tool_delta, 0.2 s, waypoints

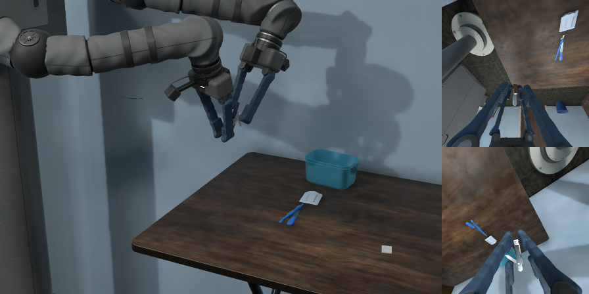R 4 507 1447, 20 94 28, -64 -9 76, 10. L 40 472 1478, -38 86 -33, 65 0 -76, 34. Camera 678, 0 35 94, 100 0 0

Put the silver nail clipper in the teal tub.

R500500500500500500490 L497500524500500500500
